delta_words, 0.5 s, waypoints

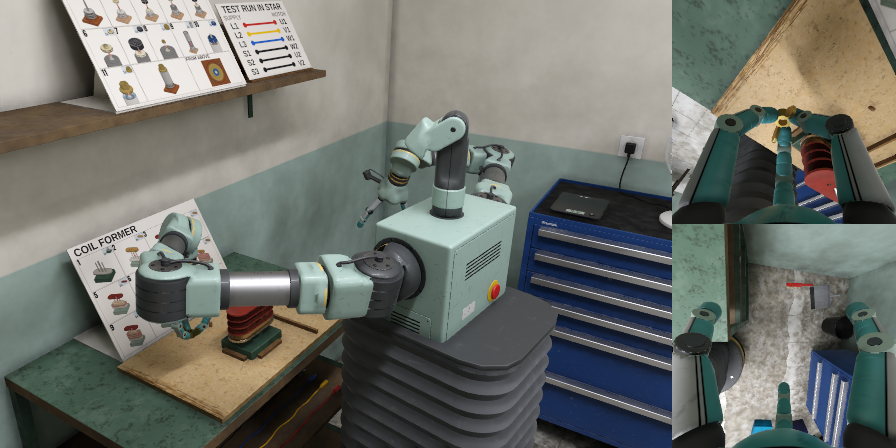R 151 672 1647, -21 91 36, 83 -2 55, 142, tips 0 -82 147, 71 41 147, -71 41 147. L -319 745 1139, 0 100 0, -67 0 74, 14, tips 0 14 145, 14 -8 145, -13 -7 146. Camera 878, 1 39 92, 100 -1 0

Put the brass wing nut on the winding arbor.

R right 0t500500500i500500500m500500500 L right 47 up 32 away 48 ccw 52 close 13t500494497i490505495m509504496
